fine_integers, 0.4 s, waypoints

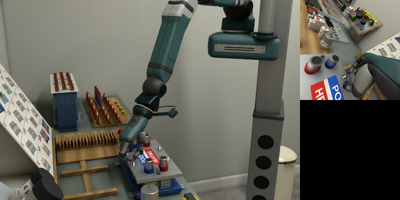R 276 618 72, 2 5 -100, 35 94 5, 3, tips 18 33 106, 18 58 108, 7 44 67. Base. Camera -93 1444 526, 34 -90 -28, -94 -35 0
27575,61819,7206,5597,30817,752,269,1770,3348,10631,1820,5827,10843,658,4407,6710,0,0,0

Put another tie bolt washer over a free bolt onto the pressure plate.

27564,61853,5452,5596,30818,763,27,1771,3552,10525,1852,5535,10712,658,4413,6732,2,0,1
